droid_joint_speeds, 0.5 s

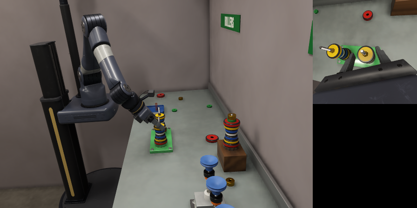R joints 60 49 84 53 53 64, 438 -367 114, 60 22 -77, 35 -94 0, 63. Torso joints 520. Base. Camera 487 -1329 580, -5 93 -36, 100 2 -9

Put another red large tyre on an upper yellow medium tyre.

[-0.04, -0.10, -0.05, -0.08, 0.08, 0.16, 0.42, 0.000, 0.000, 0.000, 0.000]
